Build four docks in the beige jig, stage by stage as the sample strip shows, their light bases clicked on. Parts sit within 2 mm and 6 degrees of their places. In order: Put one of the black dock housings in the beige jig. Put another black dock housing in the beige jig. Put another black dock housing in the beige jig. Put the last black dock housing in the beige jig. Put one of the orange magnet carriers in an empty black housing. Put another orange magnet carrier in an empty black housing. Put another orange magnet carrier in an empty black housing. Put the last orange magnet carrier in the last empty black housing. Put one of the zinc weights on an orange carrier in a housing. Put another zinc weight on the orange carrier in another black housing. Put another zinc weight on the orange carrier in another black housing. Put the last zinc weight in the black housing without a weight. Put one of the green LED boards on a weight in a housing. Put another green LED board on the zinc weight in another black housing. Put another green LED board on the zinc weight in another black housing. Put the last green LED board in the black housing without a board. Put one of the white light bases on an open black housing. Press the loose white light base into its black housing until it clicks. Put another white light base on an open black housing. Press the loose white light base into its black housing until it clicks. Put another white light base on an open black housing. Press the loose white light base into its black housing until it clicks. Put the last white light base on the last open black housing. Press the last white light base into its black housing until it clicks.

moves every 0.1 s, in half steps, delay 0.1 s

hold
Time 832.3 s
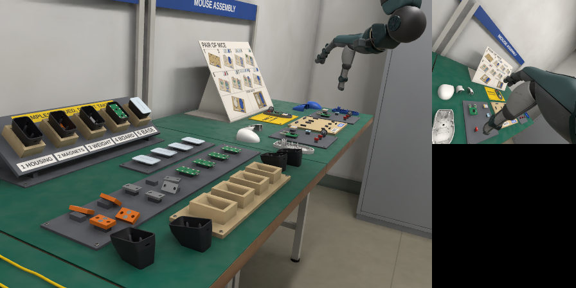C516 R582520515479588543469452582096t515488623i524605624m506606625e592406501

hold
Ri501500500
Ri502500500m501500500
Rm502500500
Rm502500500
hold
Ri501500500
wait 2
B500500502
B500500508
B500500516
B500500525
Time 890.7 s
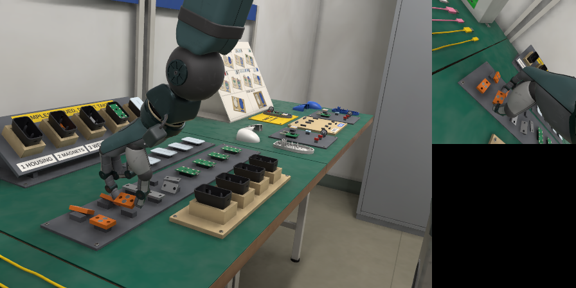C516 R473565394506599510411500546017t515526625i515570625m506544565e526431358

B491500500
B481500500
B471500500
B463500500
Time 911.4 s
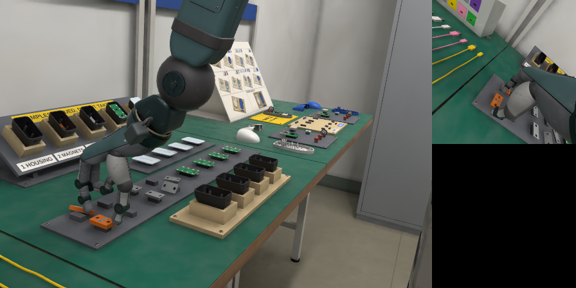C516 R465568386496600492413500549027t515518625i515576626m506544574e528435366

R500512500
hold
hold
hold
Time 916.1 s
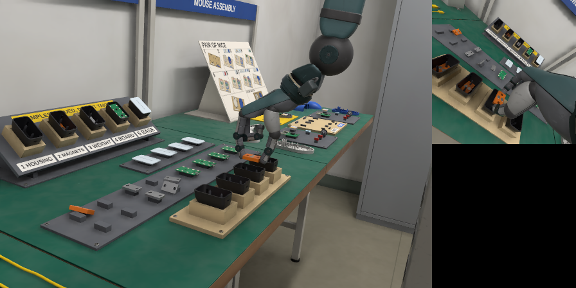C516 R526557437495600492413500549017t515524624i515569626m507544565e572419423

hold
hold
hold
hold
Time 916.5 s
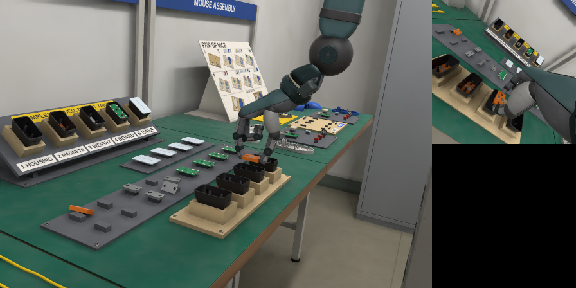C516 R526557436496600492413500549017t515524624i515569626m507544565e572419423

R503506499501500503500
R504514498501502503500
R503516499501502503500
R500510500
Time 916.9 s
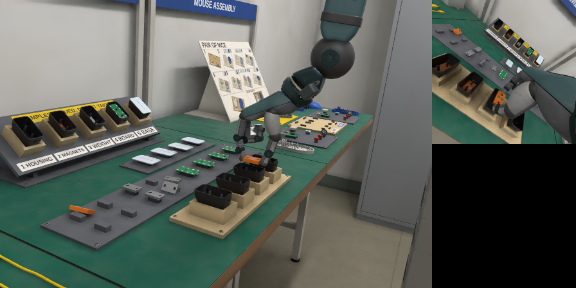C516 R526559436494600492413499550017t515524624i515569626m507544565e571420423

R500506500
hold
R500500500500500500500
hold
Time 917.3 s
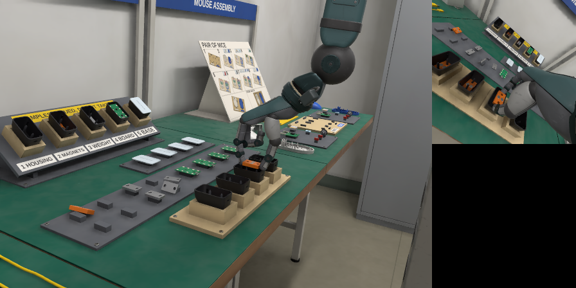C516 R526560436494599492413498550017t515524624i515569626m507544565e570422424

Rt501506499i500494499m500501499
Rt500502500i500498500m500500499
Rt500499500i500501500m500499500
Rt500497500i501503500m500499501
Rt500495500i501505500
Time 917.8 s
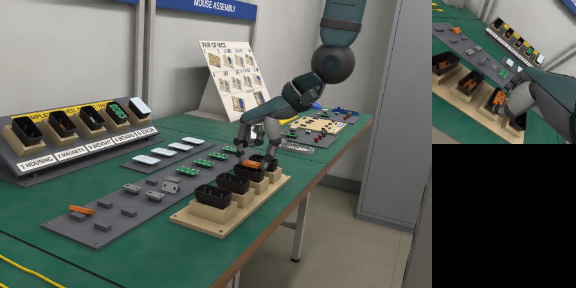C516 R526560436494599492413498550018t515523625i515570626m507544565e570422424

Rt500494500i500506500m500500504
Rt500497500i500504500m500500506
Rm500500506
R498498499t500499500m500500505
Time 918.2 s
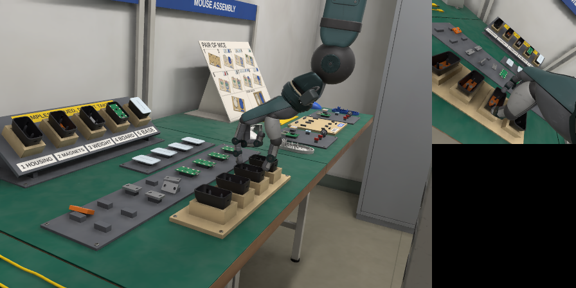C516 R526560436494599492413498550026t515518625i515576626m507543568e570422424

R495490497
R487482491500496500500m500501502
R464478478500492500500
R437480468500488500500
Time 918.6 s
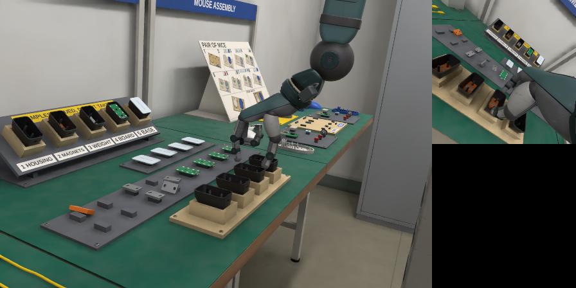C516 R525558435494599492413498549027t515518625i516576626m507543573e571420422

R418490457499486502500
R406500450497486501500
R401504446496490502500
R401508446493492503500
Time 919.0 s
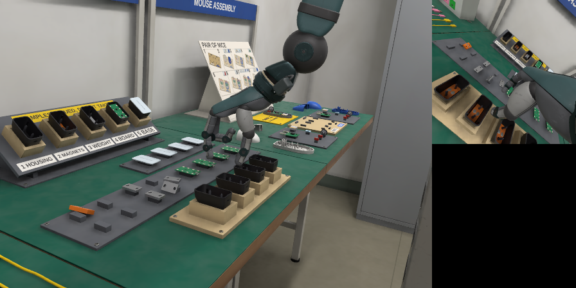C516 R509556427494599491408499540027t515517625i516576626m507544574e568421416

R401512446493494503500
R402514445493496503500
R404514446492498504500
R403516448492498504500
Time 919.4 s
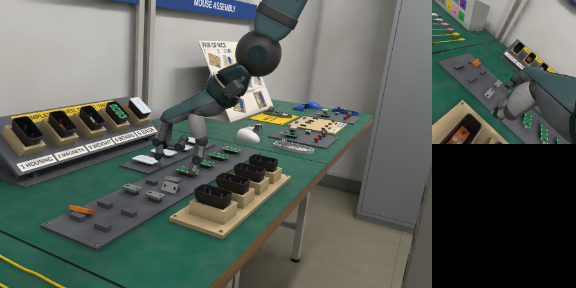C516 R488558416494599486407499536027t515517625i516576626m507544574e560430410

R403518448492498504500
R404518449493500503500
R416518454493500503500
R429516462493500503500
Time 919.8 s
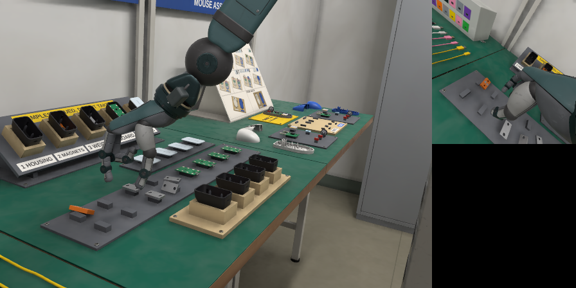C516 R467562405492598480406500535027t515517625i516576626m507544574e553442404

R448512473
R468506483496502502500
R484502492
hold
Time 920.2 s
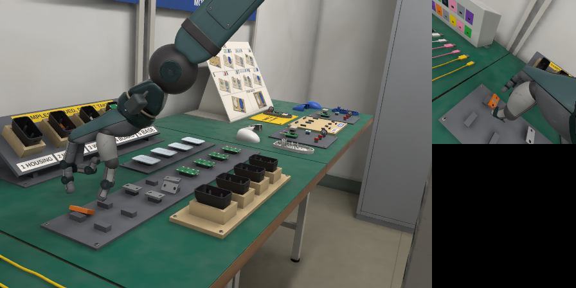C516 R455565398492597477406500535027t515517625i516576626m507544574e550452401

hold
hold
R500510500
R501520498
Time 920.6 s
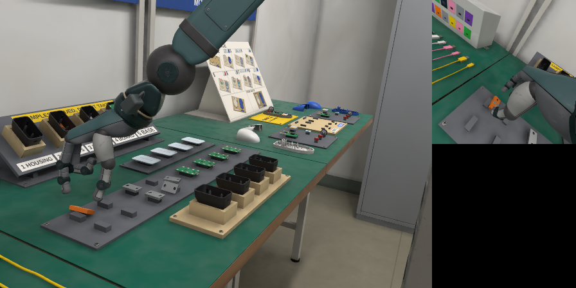C516 R454565398491597476406500535027t515517625i516576626m507544574e550453401

R501526498
R500526500
R500522500
R500514500
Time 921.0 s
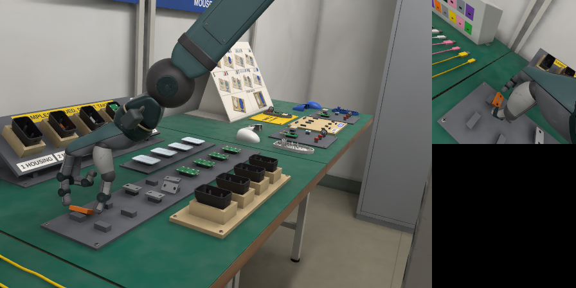C516 R454570398491597476406500535027t515517625i516576626m507544574e549457401

R500506500
hold
R500500500
hold
Rt500506500i500494500
hold
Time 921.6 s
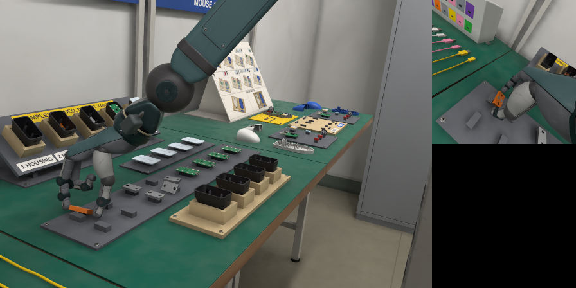C516 R454571398491597476406500535027t515517625i516576626m507544574e549458401

Ri500493500
Rt500505500i500493500
Rt500505500i500493500
Rt500502499i500496499
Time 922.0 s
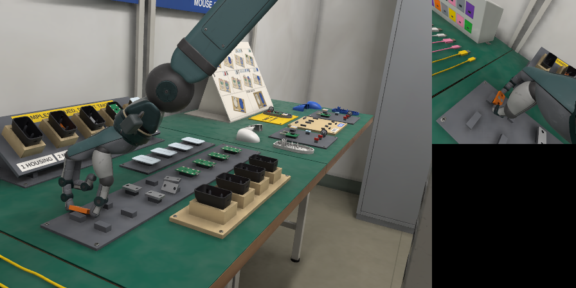C516 R454571398491597476406500535018t515523625i515569626m507544574e549458401

Rt500506499i500493498m500500498
Rt501507498m500500497
Rt501509498i501492498m500500497
R500496500m500500497
R500490500t500508499m500500497
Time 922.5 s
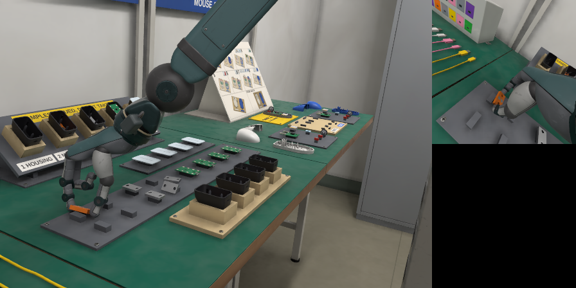C516 R454571398491597476406500535018t515523624i515568626m507544571e549458401

R502482501
R503474507m500500497
R511462524500504500500
R522458546500508500500m500500497
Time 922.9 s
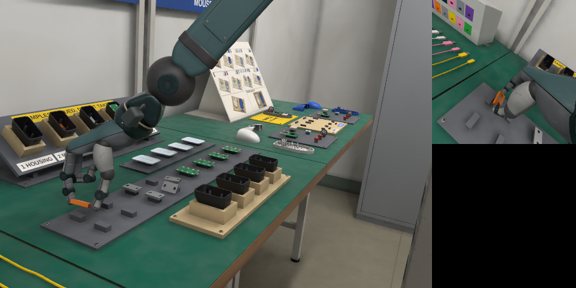C516 R454568398491597477407500535018t515523625i515567626m507544568e549455401

R534462568500512500500
R543474586501514498500
R551482594503514499500
R556488593504512498500
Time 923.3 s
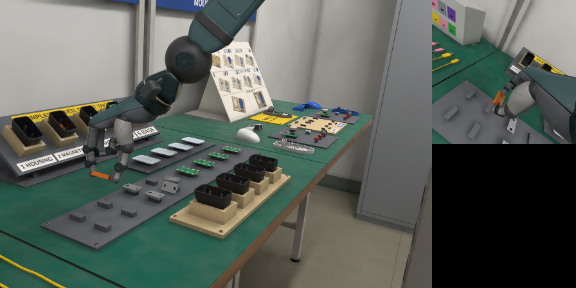C516 R461560412489597477410500543018t515523625i515567626m507544565e553445407

R560490590507508497500
R561494589509506497500
R565496586511504498500
R569496584512502496500
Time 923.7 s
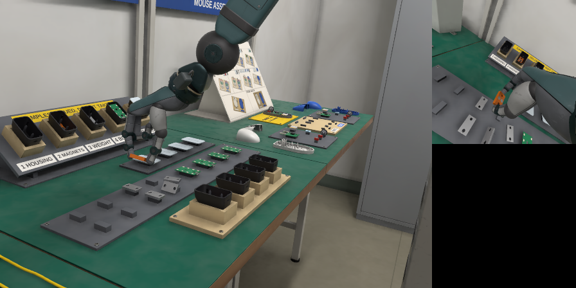C516 R474558431489598482413499549018t515523625i515567626m507544565e558437416

R572496579513500494500
R576498577514498493500
R577498575514498493500
R581498573514498493500
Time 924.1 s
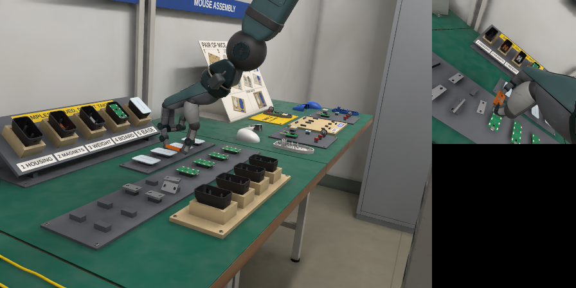C516 R489558448492599492413497549018t515523625i515567626m507544565e563432425

R584498568516498491500
R587500565516498491500
R590500560514498490500
R592500556514498490500
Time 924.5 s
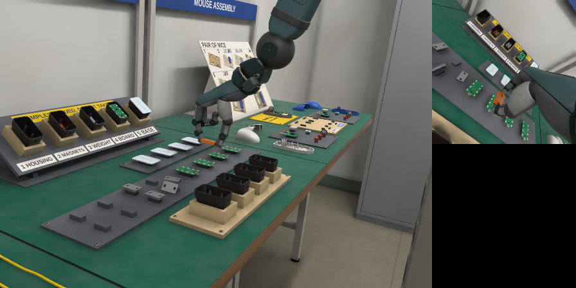C516 R507557463497600503412496547018t515523625i515567626m507544565e570427432

R594500553514500490500
R598500548511502491500
R601500543511502491500
R600500538511504491500
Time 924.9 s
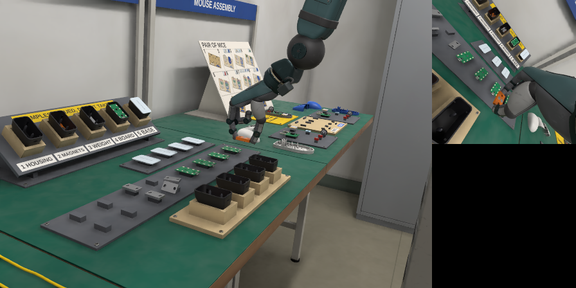C516 R527557474504599512412498547018t515523625i515567626m507544565e577423439

R592500532508504491500
R579500526507504493500
R558500517506502494500
R538500511502502497500
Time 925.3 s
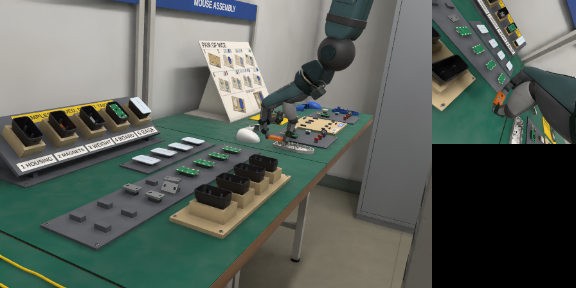C516 R546557480509598518413499549018t515523625i515567626m507544565e585420444

R520500506
hold
hold
R500500500500500500500
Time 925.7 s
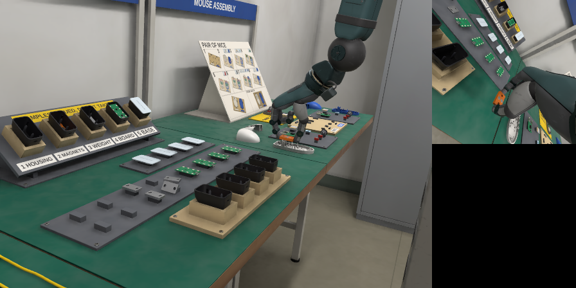C516 R552557482511597519413500550018t515523625i515567626m507544565e587419445

B501500500
B509500500
R500500500 B523500500
B539500500
B550500500
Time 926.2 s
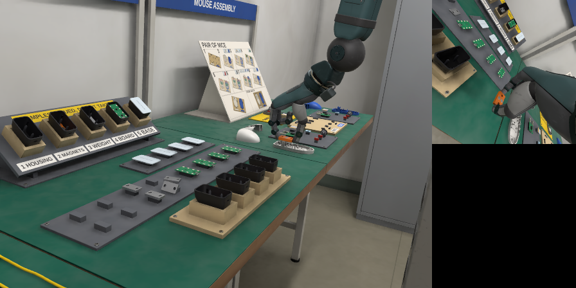C516 R550557478511598519413500550018t515523625i515567626m507544565e585419442

B554500500
B551500500
B543500500
B530500500
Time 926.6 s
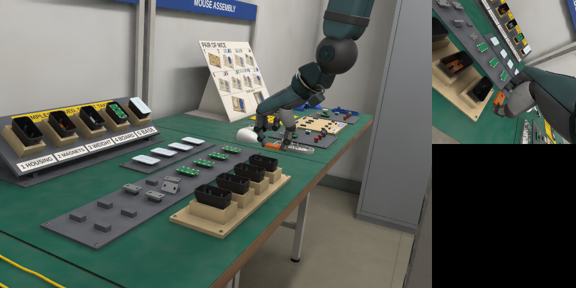C516 R539557459511597520413500550018t515523625i515567626m507544565e574419423

B514500500
hold
hold
hold
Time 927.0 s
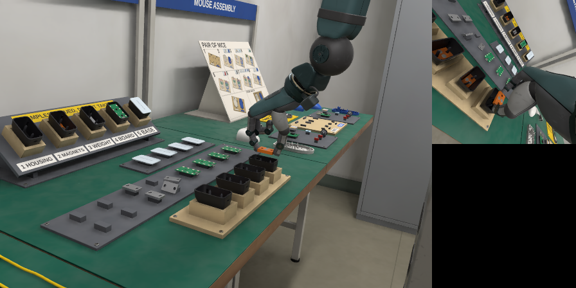C516 R535557452511597520413500550018t515523625i515567626m507544565e570419416

hold
hold
hold
hold
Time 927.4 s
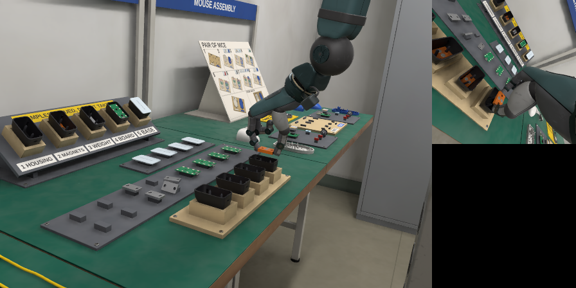C516 R535557452511597519413500550018t515523625i515567626m507544565e570419416

hold
R500508500
R500514500
R497514501
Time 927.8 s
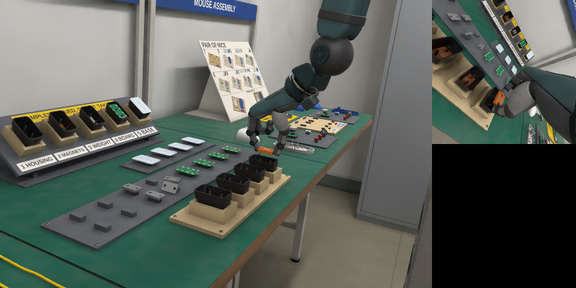C516 R535558452511597519413500550018t515523625i515567626m507544565e570420416

R497510501501498498500
R500506500
R500502500500500500500
hold
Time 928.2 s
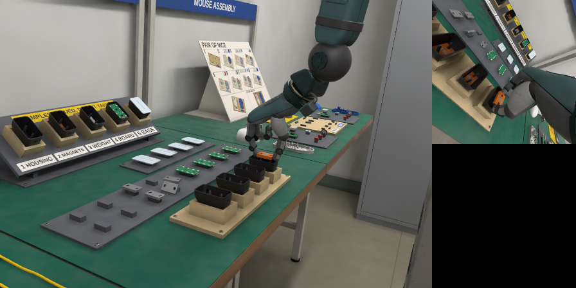C516 R535560452512597520413501549018t515523625i515567626m507544565e569422417

hold
Rt500506499i501494499m500500499
Rt500502500i500498500m500500499
Rt500499500i500501500m500500501
Rt500497500i500503500m500500501
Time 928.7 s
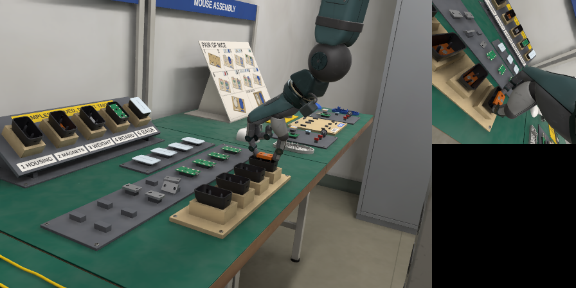C516 R535560452512597520413501549018t515523625i515568626m507544565e569422417

Rt500495500i500505500
Rt500494500i500508500m500499504
Rt500498500i500505500m500500506
Rm499500506
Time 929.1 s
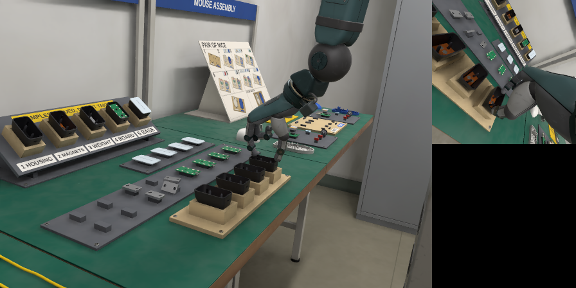C516 R535560452512597520413500549025t515518625i515573626m507544566e569422417

Rm499500505
Ri500501499
R500498500t500501499i500500499m500500502
R497490505
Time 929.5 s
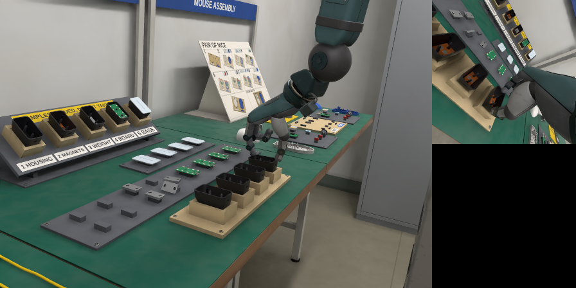C516 R535560452512597520413500549026t515518625i515575626m506543573e569422417

R491482511t500501500
R476482529501498498500
R460488550504496498500
R444498566507492497500
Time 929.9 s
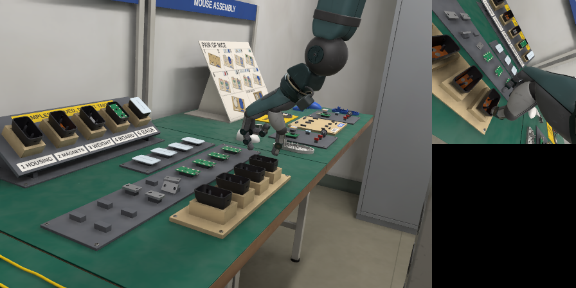C516 R532557455512597520413501548025t515519624i515575625m506544574e570421416

R436508575511488495500
R433516580513484494500
R434522578516484494500
R443526568515484496500
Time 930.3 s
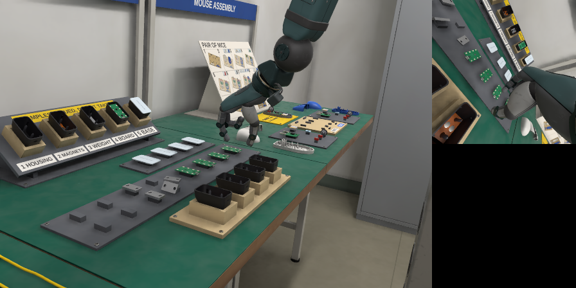C516 R519559471513595527409501541025t515519625i515575625m506544574e566428420

R452528554515484496500
R467522536512486496500
R480516523509490497500
R491508511
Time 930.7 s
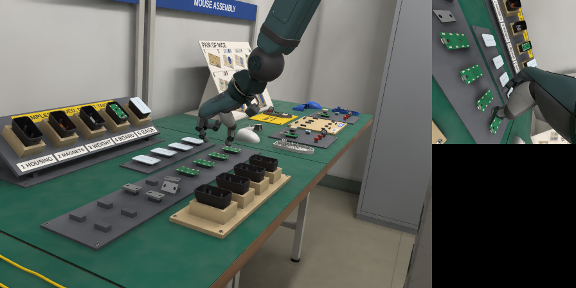C516 R509564484514591538405501531025t515519625i515575625m506544574e562439425

hold
hold
hold
B502500500
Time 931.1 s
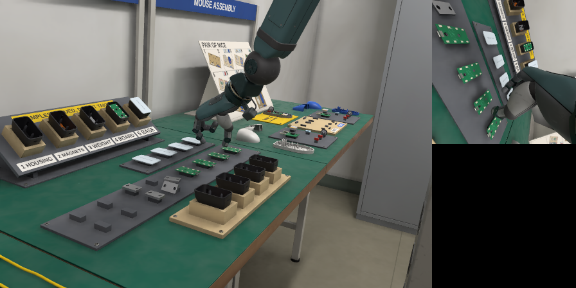C516 R508565485513591540404501529025t515519625i515575625m506544574e562441425

B509500500
B520500500
B531500500
B540500500
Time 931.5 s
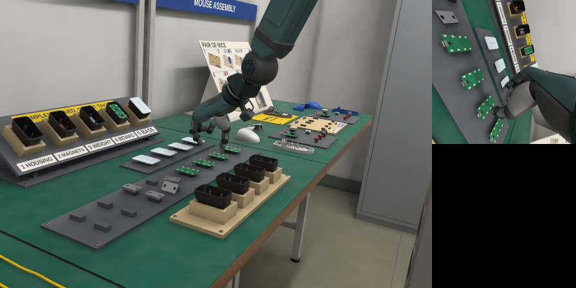C516 R505565480513591540404501529025t515519625i515575625m506544574e560441422

B548500500
B555500500
B561500501
B566500501
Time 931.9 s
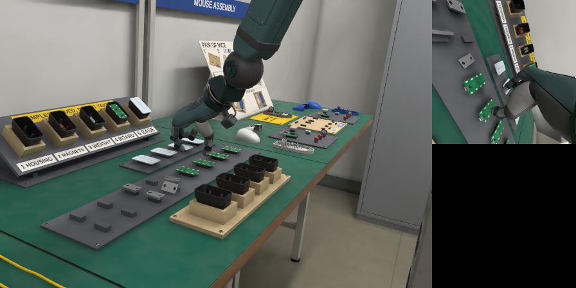C516 R494565461513591540404501529025t515519625i515575625m506544574e550441404

B568500500
B569500500
B568500500
B565500500
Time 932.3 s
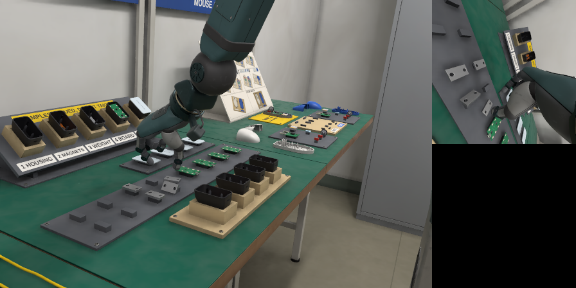C516 R480565436513591540404501529025t515519625i515575625m506544574e536441379

B561500500
B555500501
B548500501
B540500500
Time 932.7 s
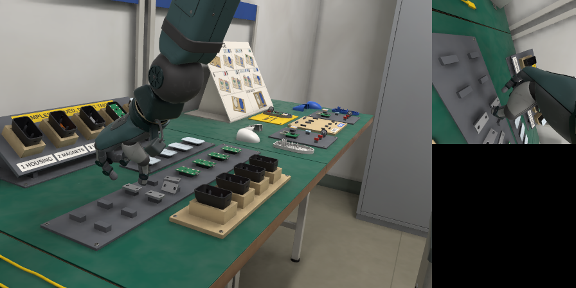C516 R467565413513590540404501528025t515519625i515575625m506544574e523441356

B531500500
B520500500
B510500500
B502500493
